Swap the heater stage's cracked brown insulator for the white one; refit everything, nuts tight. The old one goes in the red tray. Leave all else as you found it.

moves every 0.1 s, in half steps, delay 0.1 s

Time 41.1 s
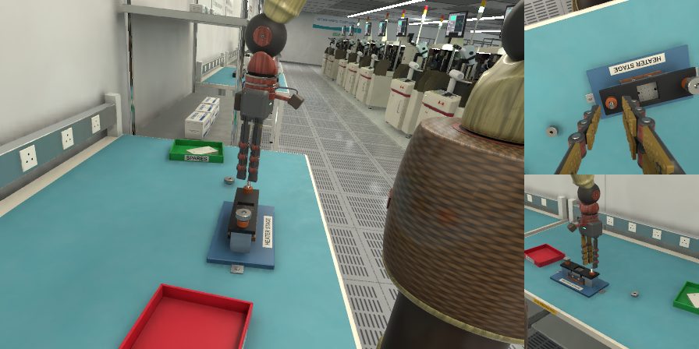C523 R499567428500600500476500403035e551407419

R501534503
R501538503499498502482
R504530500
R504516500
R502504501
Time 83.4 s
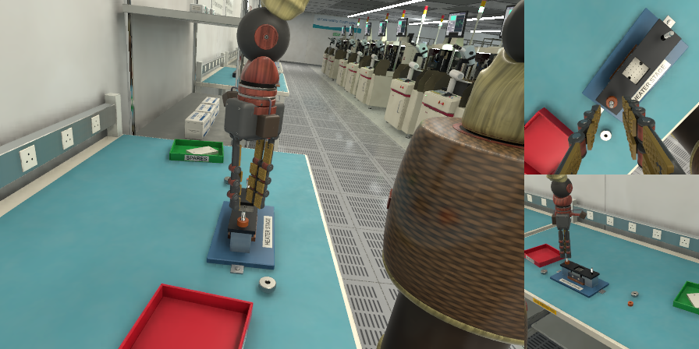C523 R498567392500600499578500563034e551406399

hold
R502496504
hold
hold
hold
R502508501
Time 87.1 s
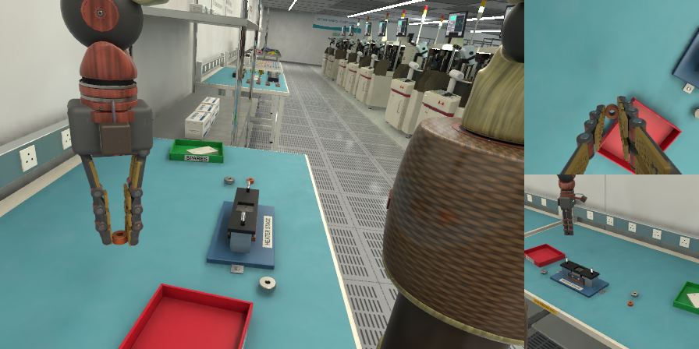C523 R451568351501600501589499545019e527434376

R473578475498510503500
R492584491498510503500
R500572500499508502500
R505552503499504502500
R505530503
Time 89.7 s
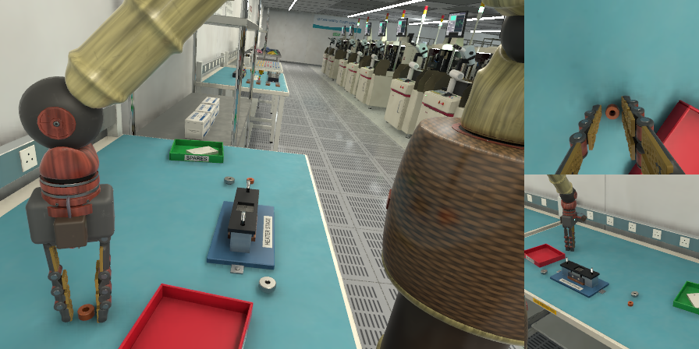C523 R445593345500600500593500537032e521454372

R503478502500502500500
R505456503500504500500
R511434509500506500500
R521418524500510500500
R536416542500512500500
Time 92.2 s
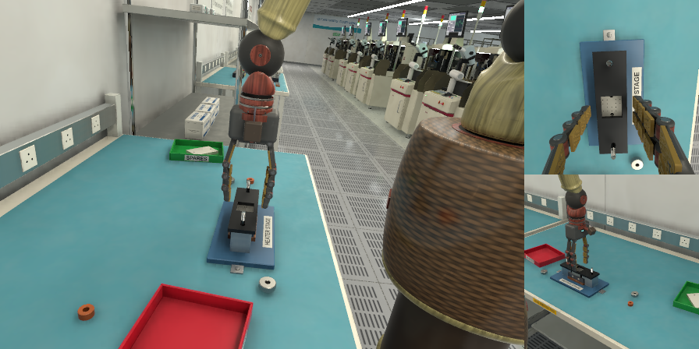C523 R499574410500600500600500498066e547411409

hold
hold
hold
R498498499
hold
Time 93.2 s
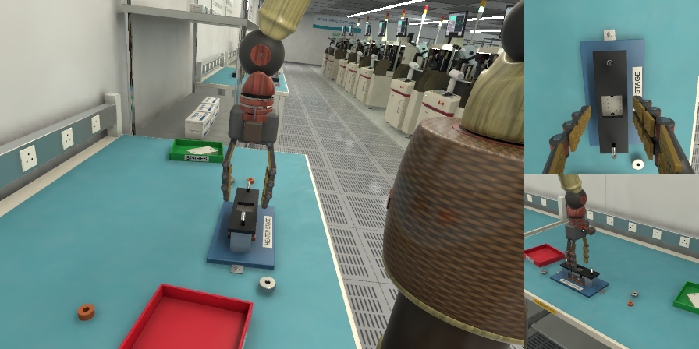C523 R499574410500600500600500498066e547411409

R503514502500500500482
R503516502
R502512501
R504506500
R504500500
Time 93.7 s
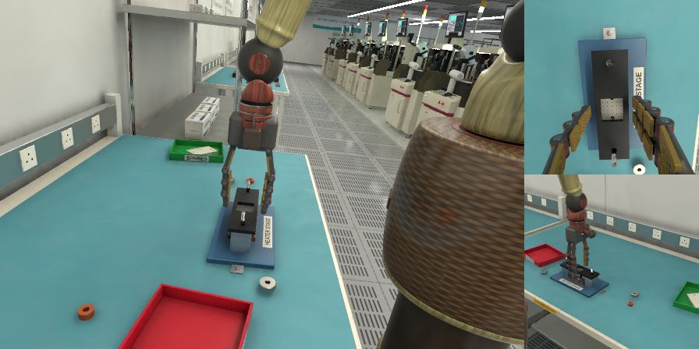C523 R499578410500600500600500498061e544414409

hold
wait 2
R502496501500500500493
R502496501500500500504
hold
hold
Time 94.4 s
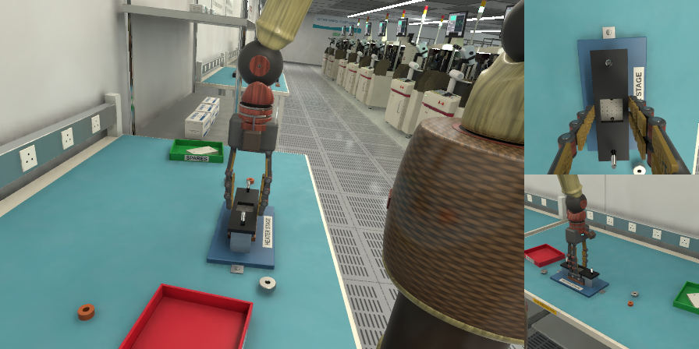C523 R499578410500600500600500498053e544414409

hold
hold
R503494502
hold
hold
R504494500
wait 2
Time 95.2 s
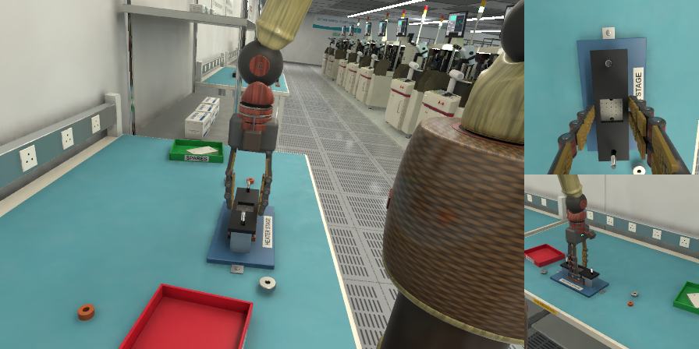C523 R499578410501600500600499498052e544414409

R502484501
R502472501
R503462502
R504454500
R502454501
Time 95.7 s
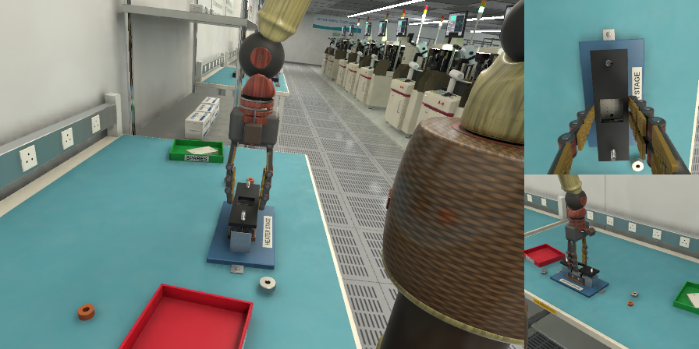C523 R499573410500600500600500498052e548409409

R499458502
R484468500
R459476499
R430484497
R410488496
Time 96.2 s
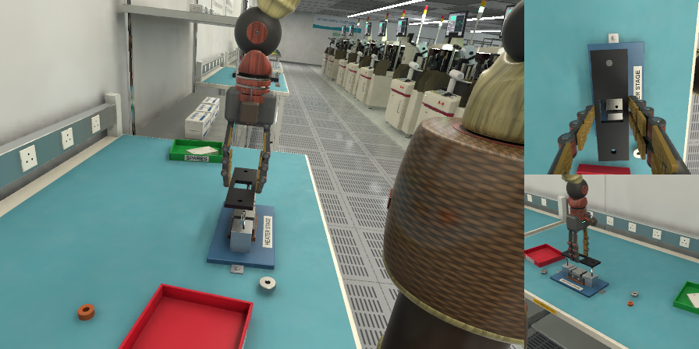C523 R493565410501600500600499498052e548408409

R399492495
R398494496
R398496496
R400502497
R404518495
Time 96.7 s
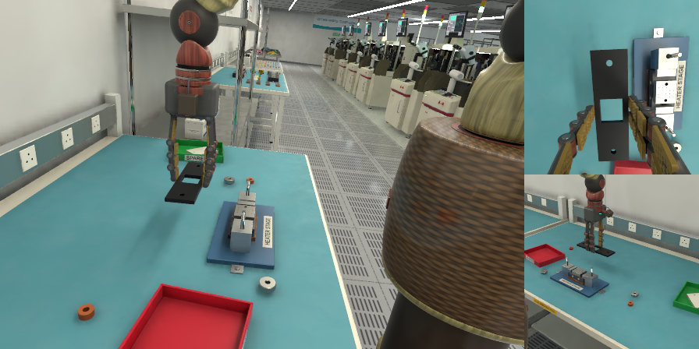C523 R464565408502600500600498498052e534420408

R412536495
R439560497
R468578500
R491578499
R502564501
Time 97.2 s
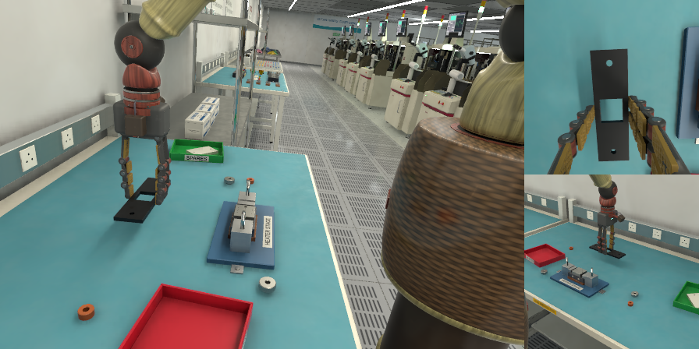C523 R446582407502600500600498498052e521440407

R506542501
R506524501
R502512501
R504510500
R504504500
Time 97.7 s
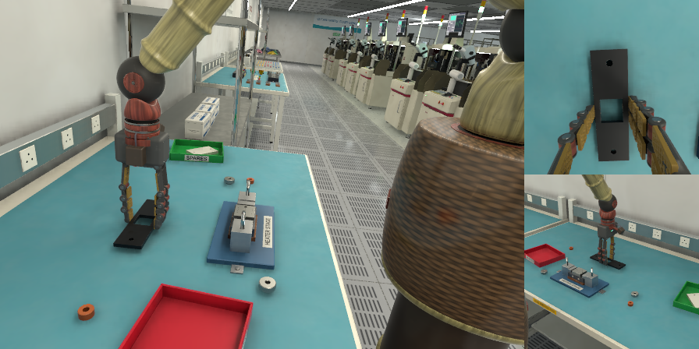C523 R446592407501600500600499498052e519446407

hold
hold
R503496502500500500511
hold
hold
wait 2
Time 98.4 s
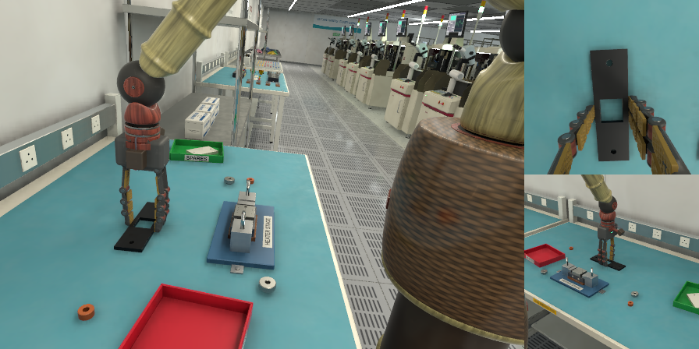C523 R446593408501600500600499498056e519446407

hold
hold
hold
R503494499
R503486499
R504472500
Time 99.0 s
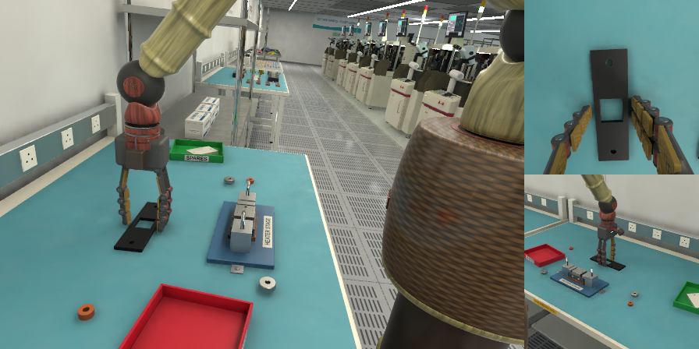C523 R446592407501600500600499498064e519446407

R506448501
R512428500
R521412496
R533410491500500500500
R549416487
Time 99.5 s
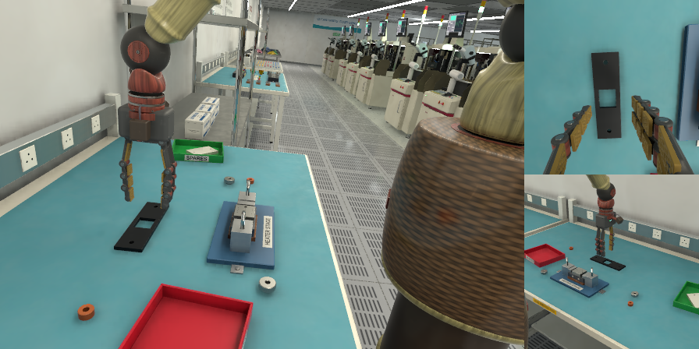C523 R450573406500600500600500498064e527430407

R567428484500500500489
R581446480
R590464476
R596482475499500497500
R597494476
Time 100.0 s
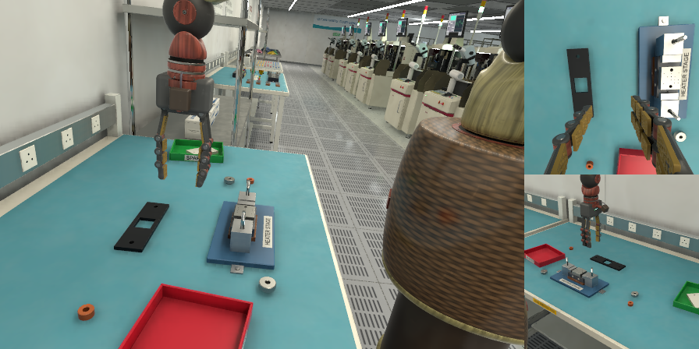C523 R472561400499600500600501498055e542412404

R597500476
R596504475
R587510477
R573516482
R547518490
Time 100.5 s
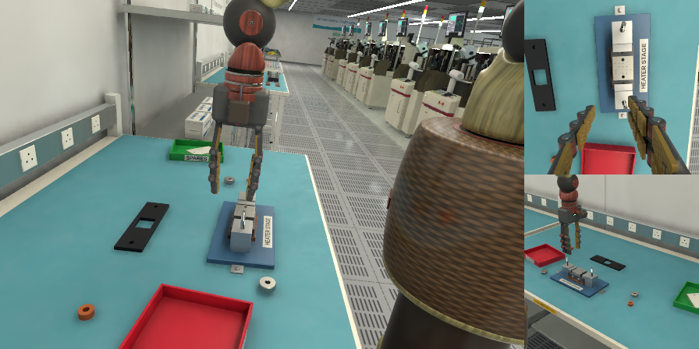C523 R496564394499600500600501498053e552405400

R525516496
R509508501
hold
hold
R504496500
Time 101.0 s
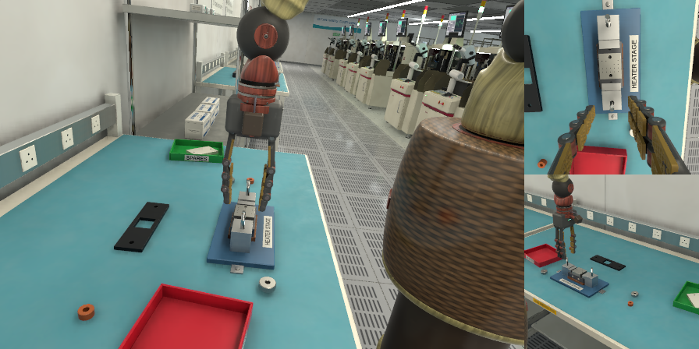C523 R498566393500600500600500498053e551406399

hold
hold
R502506501
R502520501
R503538502
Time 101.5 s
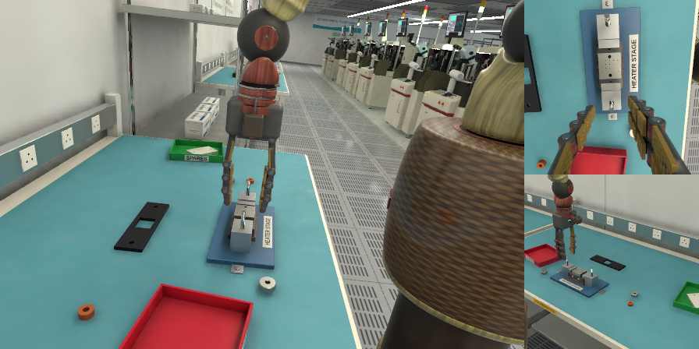C523 R499569393500600500600500498053e550408399

R502550501
R503550502
R502536501500500500482
R502522501
R506512501
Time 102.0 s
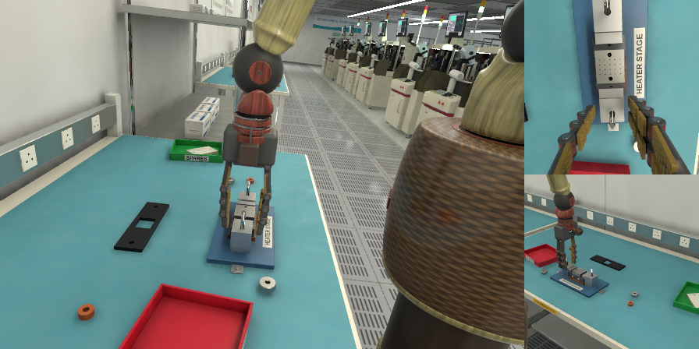C523 R498581393501600500600499498053e543416398

R504504500
hold
hold
hold
hold
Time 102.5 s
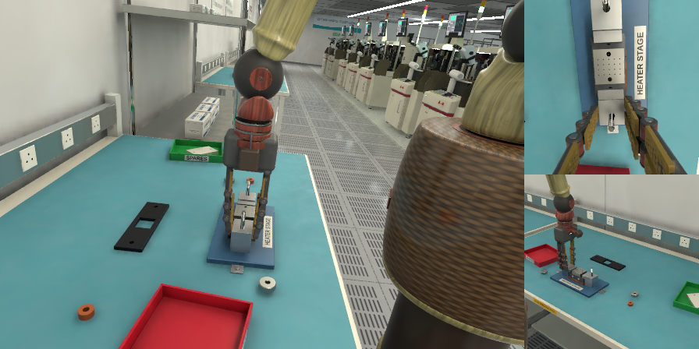C523 R498581393501600500600499498039e543417398

hold
R503484502500500500493
R503468502500500500504
R503450502
R504440500
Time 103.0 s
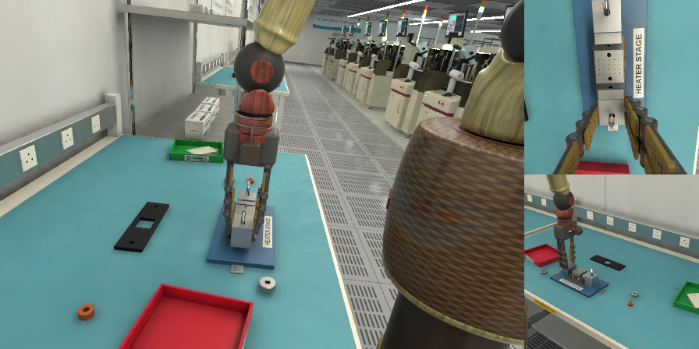C523 R499576393501600500600499498039e546413399

R503436499
R503436502
R503438502
R500440500
R483452493
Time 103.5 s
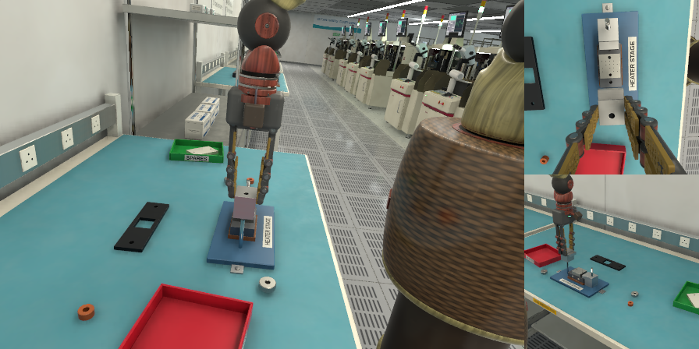C523 R498560393501600500600499498039e555402400

R460468486
R430482478
R409496470
R403512467
R413528470
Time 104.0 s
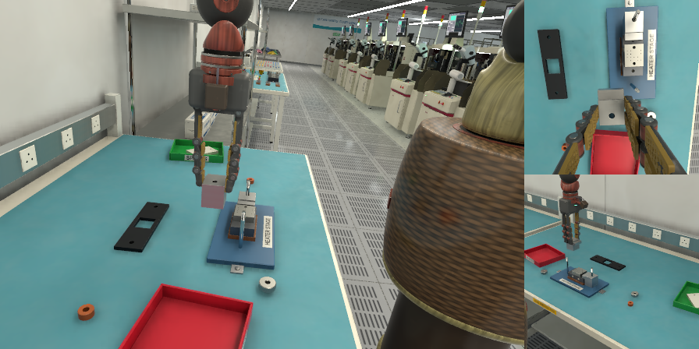C523 R479558386502600500600498498039e546408396

R442556480
R471580490
R492586498
R500576500
R506552501
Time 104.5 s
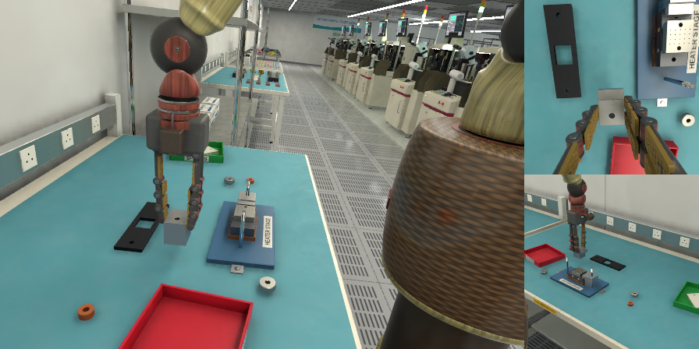C523 R469578383501600500600499498039e533425393

R506530501
R502514501
R503512502
hold
hold
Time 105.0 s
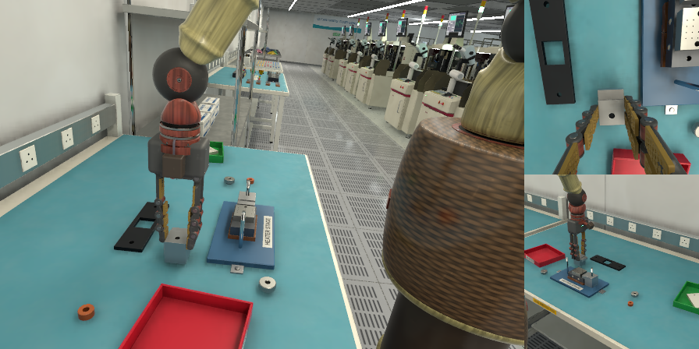C523 R470584383501600500600499498039e531429393

hold
hold
R504496500499500502511
hold
hold
hold
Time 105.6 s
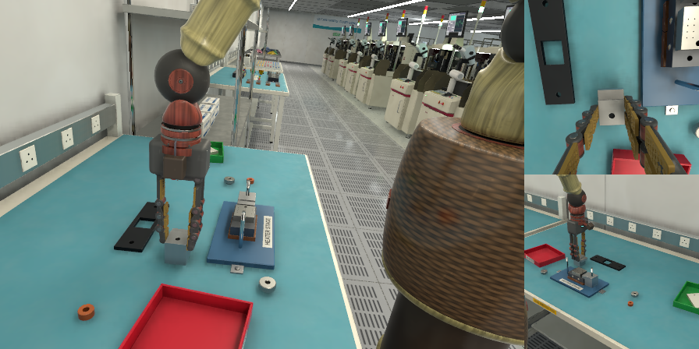C523 R470584383500600500600500498040e531429393

hold
hold
R502496501
R502486501
R503470502
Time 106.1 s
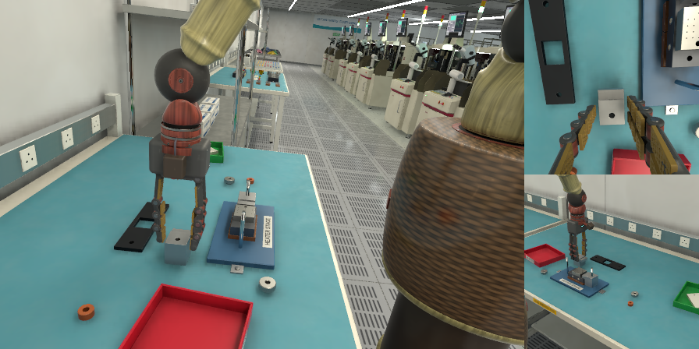C523 R470584383500600500600500498050e531428393

R508446507
R513426514
R525418533
R537424552501500498503
R548444569
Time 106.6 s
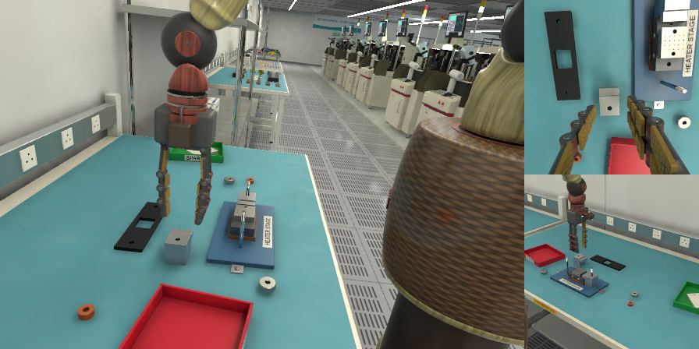C523 R473568388500600500600500498050e541414398

R553464579
R559482585
R559490585
R561498586
R559504585
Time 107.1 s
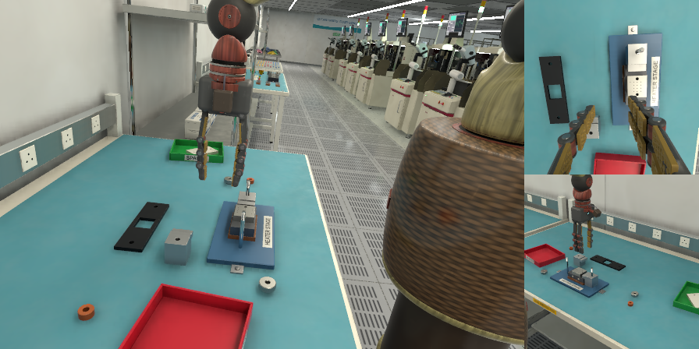C523 R487561410500600499600500498053e550405410

R554512578
R545514566
R533518542
R517518522
R507510508
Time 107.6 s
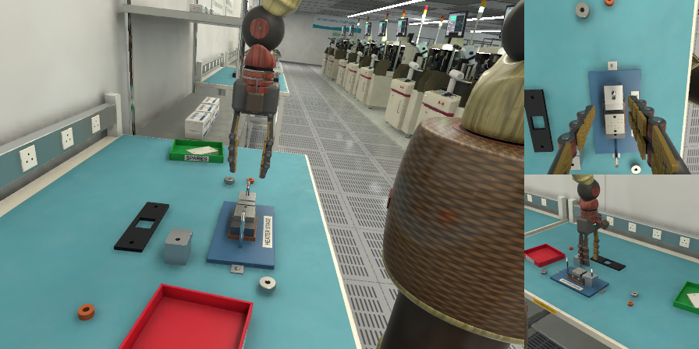C523 R499565427500600499600500498053e552406418

hold
hold
hold
R503508499
R501522498
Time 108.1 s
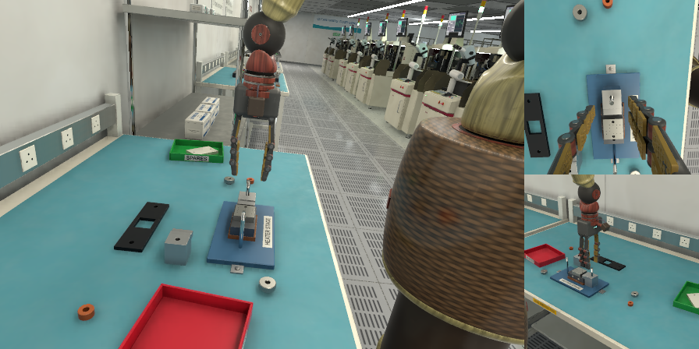C523 R499566427500600500600500498053e551407418

R500540500
R502554501
R504554500
R503538502501500503482
R503522502
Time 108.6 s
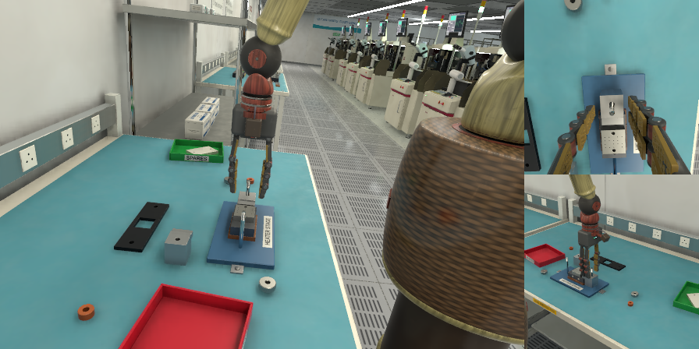C523 R499579427501600500600499498053e544416419

R504514500500500500500
R503504499
hold
hold
hold
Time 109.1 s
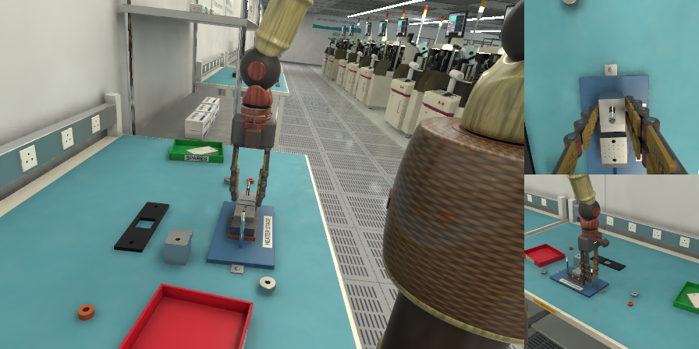C523 R499582427501600500600499498039e543417420

R502498501500500500493
hold
R502498501500500500504
hold
hold
R502484501
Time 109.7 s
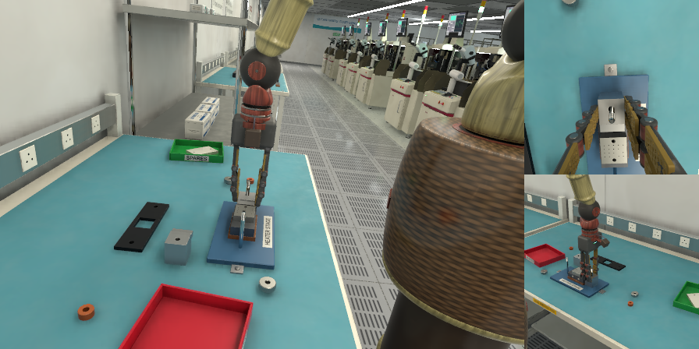C523 R499582427501600500600499498039e543417420

R502468501
R502452501
R502440501
R502434501
R502432501
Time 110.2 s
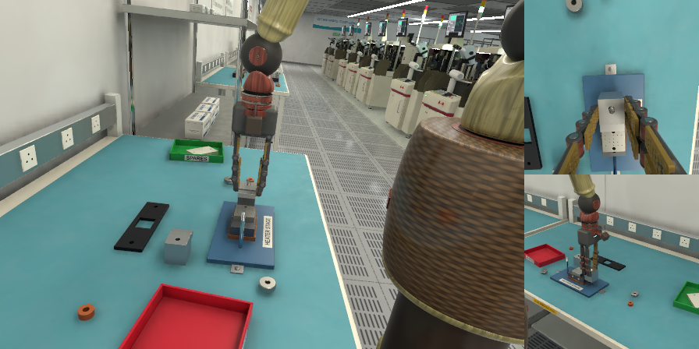C523 R499572427501600500600499498039e549409418

R502436501
R498438503
R482448511
R459460518
R433476528
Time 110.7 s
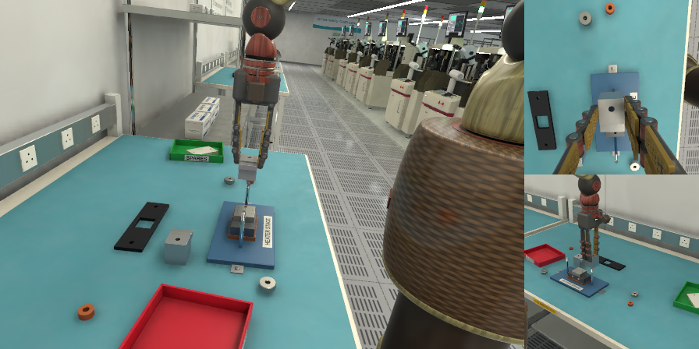C523 R496557428501600500600499498039e555402418

R411488538
R405512540
R415536534
R446566522
R474586513
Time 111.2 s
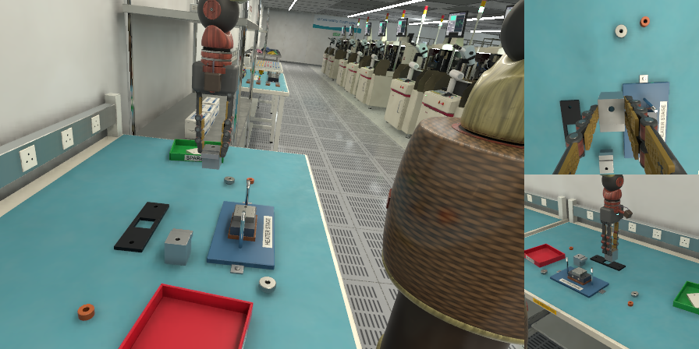C523 R473561437502600500600498498039e540415423

R495590504
R503576502
R504552500
R505530499
R503516499
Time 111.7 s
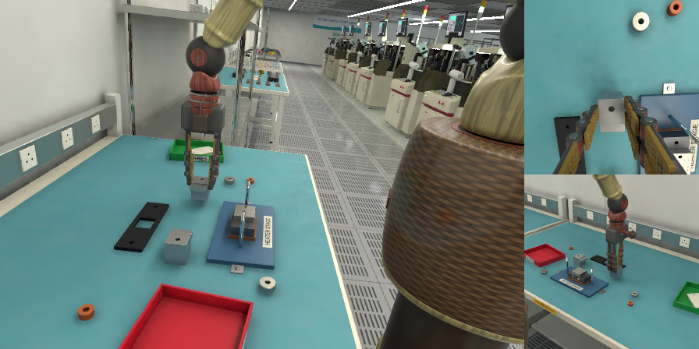C523 R470582438501600500600499498039e532428425

R504512500
R503504502
hold
hold
hold
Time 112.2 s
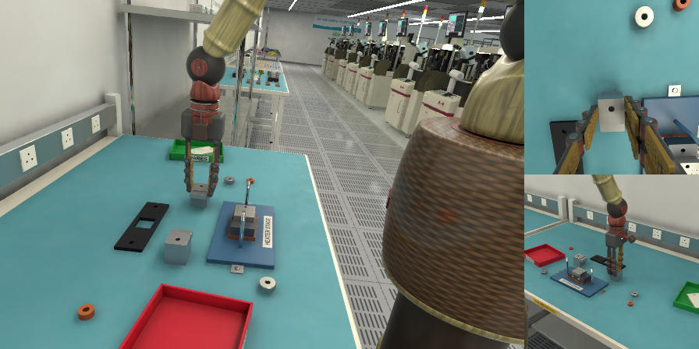C523 R471585438501600500600499498039e531430425

R503496499500500500511
hold
hold
R503496502
hold
hold
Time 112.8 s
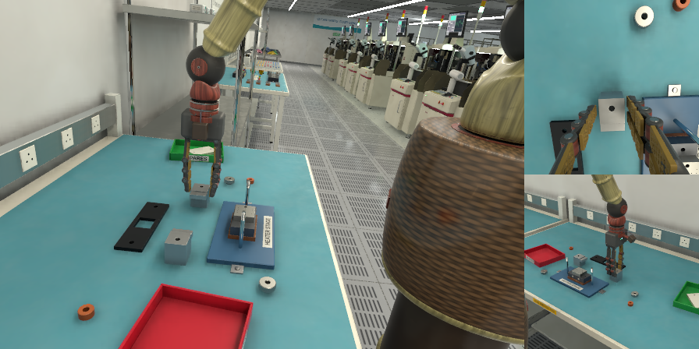C523 R471585438501600500600499498050e531430425

R502490501
R502478501
R505456499
R511432493
R524420479
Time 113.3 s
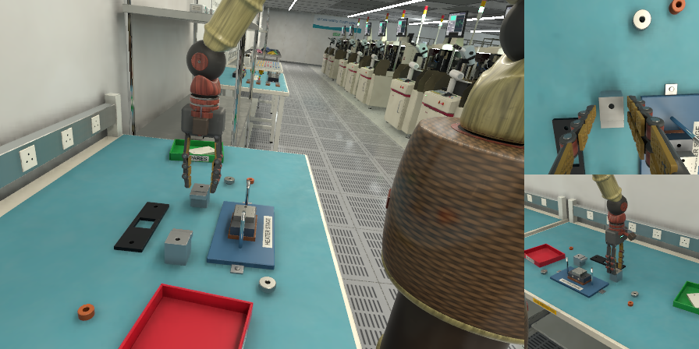C523 R471579438501600500600499498050e535423424

R544422461
R561440443500500500512
R570466432
R576492429
R575508430
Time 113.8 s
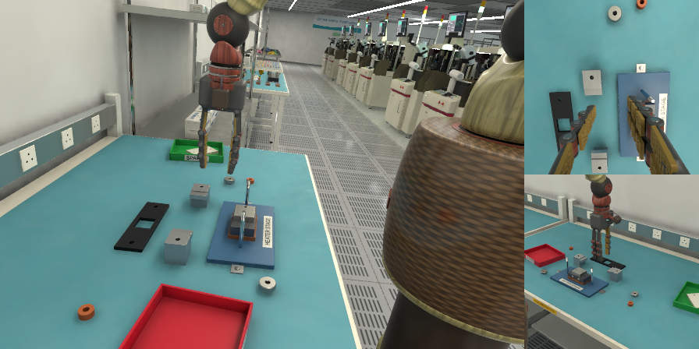C523 R485564424500600501600500498050e547408415

R567528437
R553548452
R536552470
R517540487
R506520497
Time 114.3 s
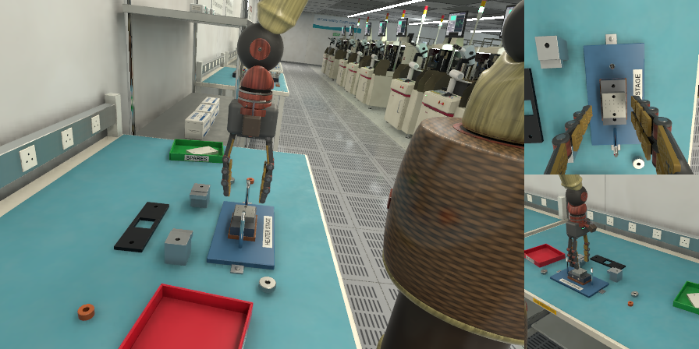C523 R499574410500600501600500498062e546412409

R504506500
hold
hold
hold
R502510501
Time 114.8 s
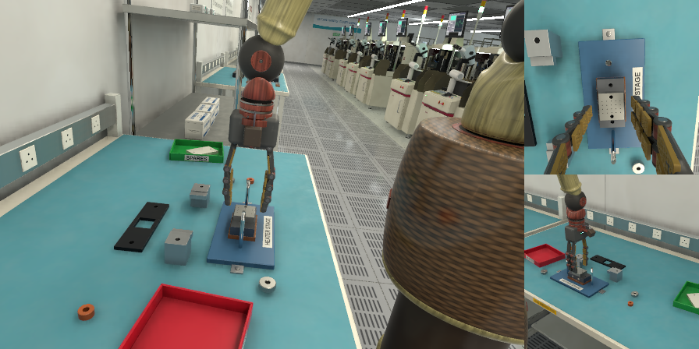C523 R499576410500600500600500498062e546413409

R503524499
R504536500
R503538502499500502481
R503532502
R502518501
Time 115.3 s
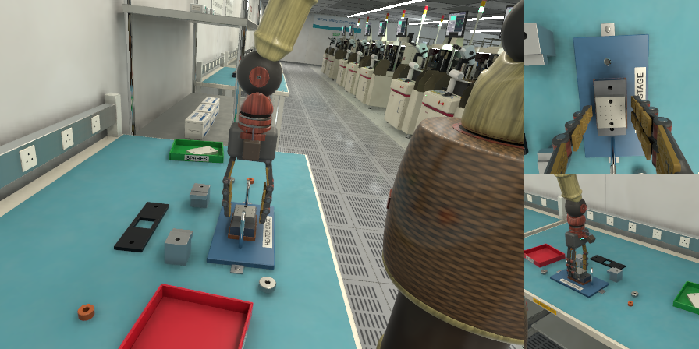C523 R499585410501600500600499498062e541420409

hold
hold
hold
hold
hold
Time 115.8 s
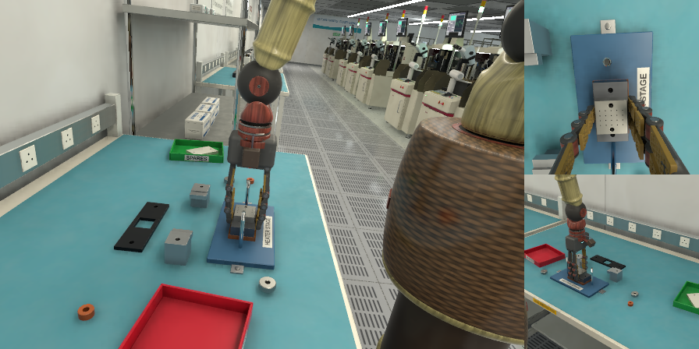C523 R499587410500600500600500498049e540420409

hold
R504498500500500500490
hold
hold
hold
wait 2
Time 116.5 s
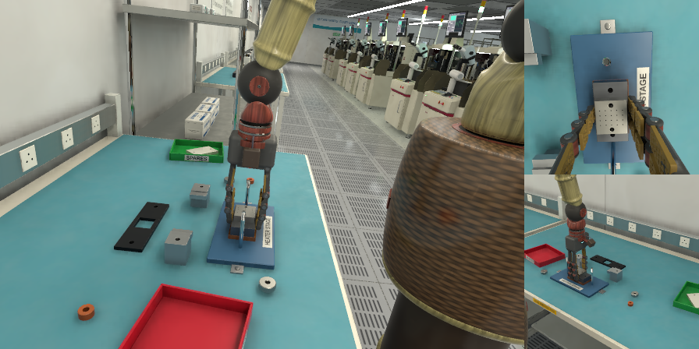C523 R499587410500600500600500498048e540420409

hold
R503488502
R503476502
R503462502
R502452501
R490456501
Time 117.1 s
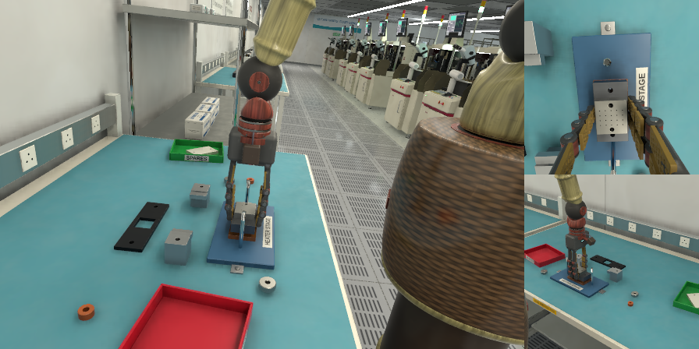C523 R499583410500600500600500498048e543416409

R471464502500500500500
R443470502
R420480502
R404488502
R407498504
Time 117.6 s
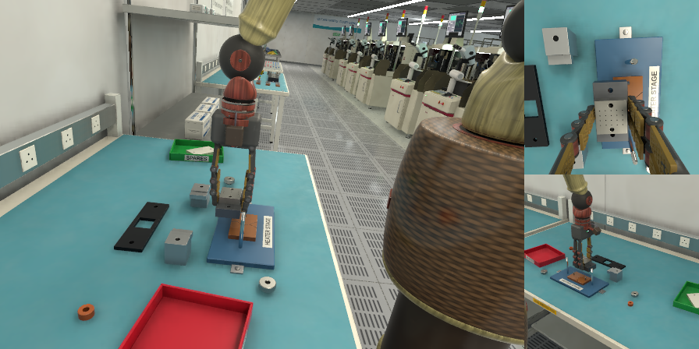C523 R485577410501600500600499498048e538419409

R422512503
R442526504
R471538502
R493540500
R504532500
